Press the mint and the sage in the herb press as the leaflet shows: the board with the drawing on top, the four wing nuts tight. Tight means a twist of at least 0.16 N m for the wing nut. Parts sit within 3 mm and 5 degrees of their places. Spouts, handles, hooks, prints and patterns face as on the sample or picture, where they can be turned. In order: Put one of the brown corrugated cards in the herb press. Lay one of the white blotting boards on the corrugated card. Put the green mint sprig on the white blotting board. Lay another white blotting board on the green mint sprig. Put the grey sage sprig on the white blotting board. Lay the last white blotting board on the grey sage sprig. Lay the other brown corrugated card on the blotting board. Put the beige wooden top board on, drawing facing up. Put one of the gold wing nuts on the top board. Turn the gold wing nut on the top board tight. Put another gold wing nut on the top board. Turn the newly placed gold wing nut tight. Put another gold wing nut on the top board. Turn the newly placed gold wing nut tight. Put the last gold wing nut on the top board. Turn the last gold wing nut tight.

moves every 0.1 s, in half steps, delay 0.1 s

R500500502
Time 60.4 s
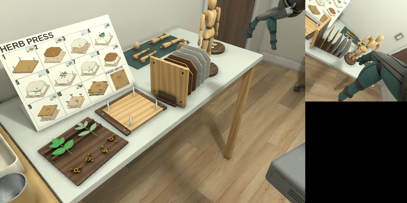C538 R587585429500600500452500588080t513490603i518589604m503590605e641531340

R500494502
R500482502e500482500
R500464502e500464500
R502446502e500448500
R502434502e500444500
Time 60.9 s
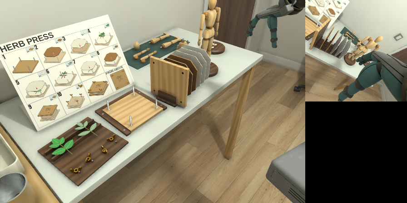C538 R587582429500600500452500588080t513490603i518589604m503590605e641529340

R502434502e500444500
R500438502e500444500
R500444502e500444500
R500446502e500444500
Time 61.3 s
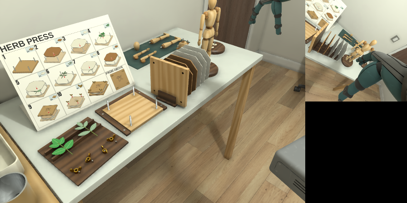C538 R587572429500600500452500588080t513490603i518589604m503590605e641520340

R500456502e500444500
R500470502e500456500
hold
hold
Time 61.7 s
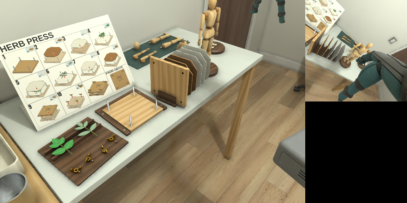C538 R587564429500600500452500588080t513490603i518589604m503590605e641511340

hold
hold
B501501501
B503504508
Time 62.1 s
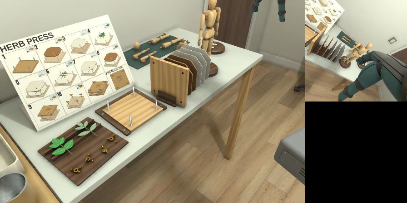C538 R587564429500600500452500588080t513490603i518589604m503590605e641510340

R500500502 B507508519
B512514532
B516520544
B519525554
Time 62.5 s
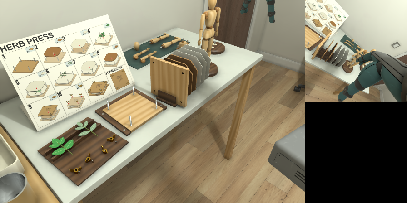C538 R576564426500600500446500584080t513490603i518589604m503590605e637510341

B522529562
B525532569
B526535575
B527536578
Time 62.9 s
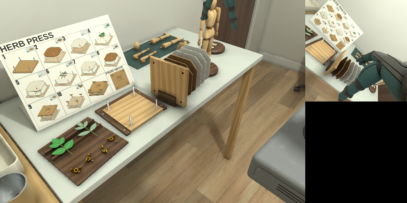C538 R544564414500600500431500572080t513490603i518589604m503590605e622510342

B527537579
B527536578
B526535575
B525532569
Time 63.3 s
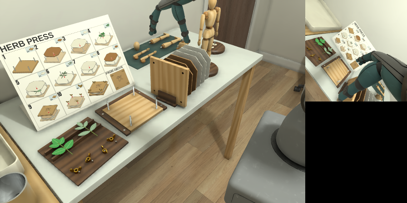C538 R510564391500600500416500555080t513490603i518589604m503590605e602510339

B522529562
B519524554
B516519544
B512514532
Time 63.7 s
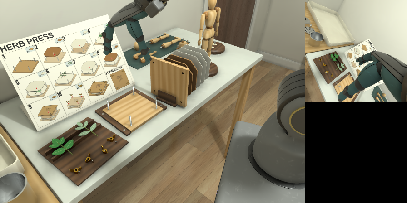C538 R488564369500600500408500539080t513490603i518589604m503590605e587510333

B507509519
B503504508
hold
hold
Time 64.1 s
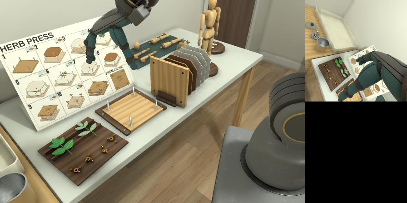C538 R483564362500600500406500534080t513490603i518589604m503590605e582510330

hold
hold
R505504512500506500500t500503501i500497501m500497500
R512510527500516500500t500509501i500491501m500491500
R527522556500532500500t500512501i500489501m500488500
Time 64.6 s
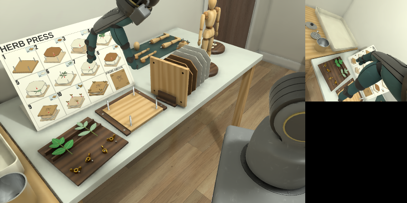C538 R483564362500600500406500535080t513490603i518588604m503589605e582510330

R539534584500548500500t500512500i500488500m500488500
R553544611500564500500t500511500i500490500m500488500
R563552630500574500500t500511500i500489500m500488500
R569556640500580500500t500513500i500489500m500488500
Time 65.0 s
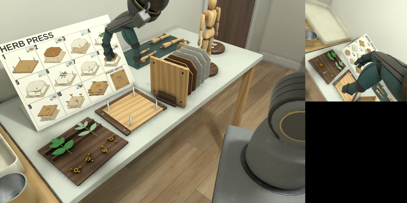C538 R489568374500600500417500555057t513504605i518574606m503574605e582510328

R572558645500582500500t500512500i500489500m500488500
R572558645500584500500t500510500i500488500m500488500
R574560645500586498500t500510500i500489500m500489500
R574560647502588498500t500508500i500493500m500495500
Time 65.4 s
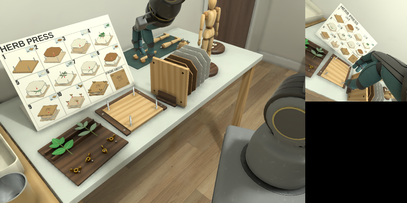C538 R500578396500600499449501586029t513518605i518560606m503559605e575509329

R572560646502588498500t500504500i500496500m500496500
R572558646502586500500t500500499i500497499m500499499
R572558646502586500500t500505498i500495498m500497499
R574558647502584500500t500502500i500499500m500499500
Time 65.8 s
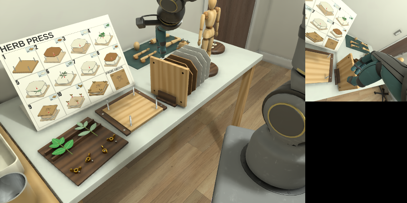C538 R512587420500600499496501600015t513525605i518552606m503553605e564509341

R572558645502584498500i500501500
R565554630502576498500i500502501
R557546611502566498500
R541534582502548498500
